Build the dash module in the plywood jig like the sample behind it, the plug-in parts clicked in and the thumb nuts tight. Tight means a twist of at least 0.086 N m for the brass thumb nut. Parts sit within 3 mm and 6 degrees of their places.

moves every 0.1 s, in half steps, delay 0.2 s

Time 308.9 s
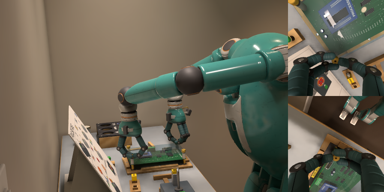C510 R526632708498600499559500419002t500486629i512502628m488508631e529588782 L483633670500600501590501457000t500512629i512491631m488500628e536556620

R500500498500512500500t500513492i500493496m500487493
hold
hold
Rt500510494i500496498m500490495 Lt500490494i500512494m500502499
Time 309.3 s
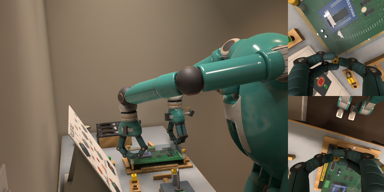C510 R526632709498600499546500411000t500487629i512500628m488508631e529588783 L483633670500600501590501457001t500513629i512491631m488500629e536556620

Rt500504498i500499499m500496498 Lt500496498i500505498m500501499
Rt500499500i500501500m500501500 Lt500501500i500499500m500499500
Rt500498500i500502500m500502500 Lt500502500i500498500m500498500
Rt500497500i500504500m500503500 Lt500503500i500497500m500496500
Rt500497500i500505500m500503500 L501502504t500504500i500497500m500495500
Rt500488501i500518501m500513500 Lt500512500i500488500m500482500
Rt500488500i500522501m500516500 Lt500515501i500485500m500478501
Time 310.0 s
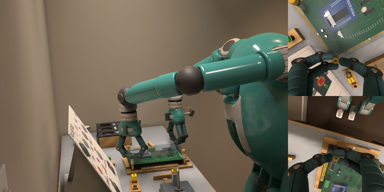C510 R526632708498600499546500411007t500483629i512503628m488511630e529588782 L483633670500600501590501457007t500516629i512488631m488497629e536556620

Rt500494500i500526501 Lt500515501i500485499m500474500
Rt500500499i500512501m500505500 Lt500511501i500493500m500487501
Rt500503500i500502501m500499500 Lt500505500i500501500m500497501
R500500500 Lt500494500m500504501
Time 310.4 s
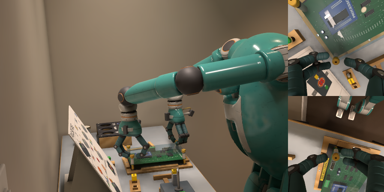C510 R526632708498600499546500411035t500474629i512527629m488525630e529588782 L483633671500600501590501457041t500532630i512474630m488473629e536556621

Lt500491500
Lt500492500i500502501
hold
Lt500497498i500503499m500503499
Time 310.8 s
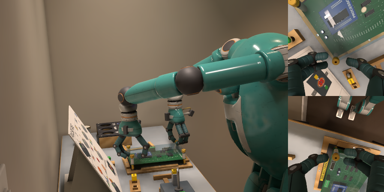C510 R526632708498600499547500412030t500476629i512524630m488523630e529588782 L483633671500600501590501457033t500526630i512477630m488477630e536556621

Lt500492495i500507497m500507497
Lt500488494i500510496m500510496
Lt500491496i500506498m500506498
R500494500 L500492502t500504503i500495503m500495503
